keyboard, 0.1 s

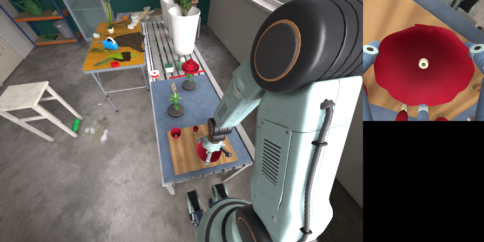R 146 672 267, 0 100 0, -97 0 -25, 119, tips 0 -70 147, 57 32 146, -57 32 146. Base. Camera 741, 0 82 57, 100 0 0

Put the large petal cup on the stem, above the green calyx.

> a6 r14 w9 x3
